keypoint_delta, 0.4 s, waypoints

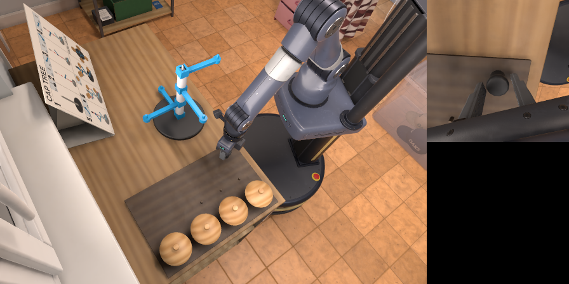R 179 965 506, 1 100 0, 57 0 82, 45. Base. Camera 1005, 12 87 48, 99 -13 0

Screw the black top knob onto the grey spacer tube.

R501505500512499519486500481 B500500500
